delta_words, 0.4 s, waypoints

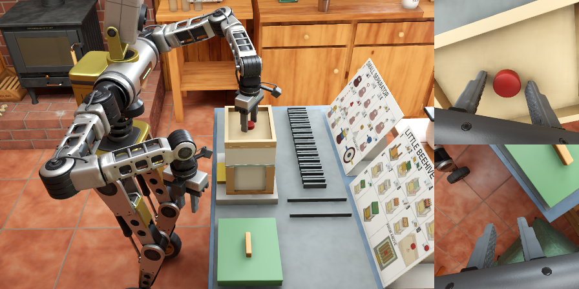R -109 837 811, 0 100 0, 88 0 -47, 30. L 76 801 1139, 0 100 1, -52 0 -86, 54. Base. Camera 1877, -2 61 79, 100 4 0

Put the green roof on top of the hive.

R right 67 down 55 away 1 ccw 11 open 3 L right 3 up 25 away 12 tipaway 0 open 2 B500500500
